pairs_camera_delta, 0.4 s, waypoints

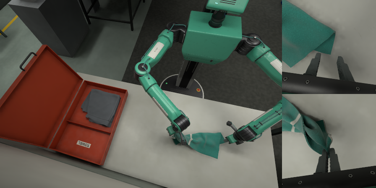R 215 247 942, 3 45 89, -93 35 -15, 6. L 620 322 1020, 3 45 89, 93 -33 14, 40. Base. Camera 1944, -4 -45 -89

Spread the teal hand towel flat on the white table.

R: position x=+0 y=+0 z=+0 rotation rx=+0.2 ry=-0.1 rz=+0.2 grip=-1 | L: position x=+1 y=+13 z=+27 rotation rx=-1.7 ry=-3.8 rz=+4.6 | base forward=+0 left=+0 turn_left=-0.1
